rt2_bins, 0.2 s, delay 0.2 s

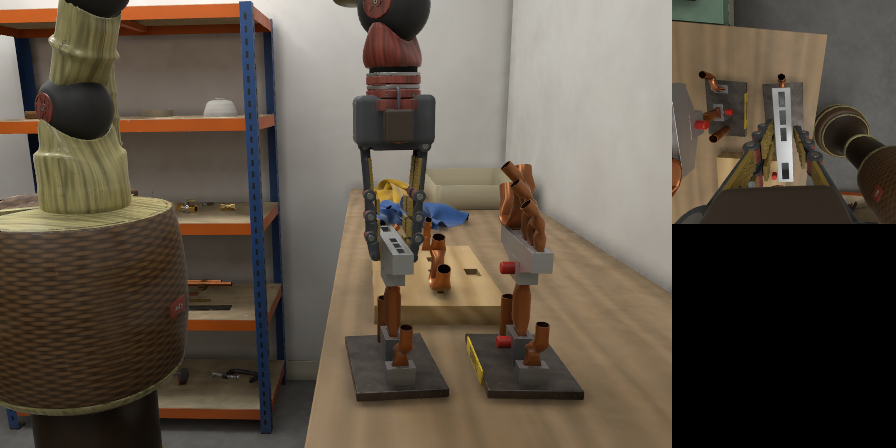R 635 -257 171, 0 0 -100, -97 -25 0, 30. Camera 691 -920 345, -18 96 -22, 98 18 -2

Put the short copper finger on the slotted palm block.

0 126 149 148 128 129 143 188
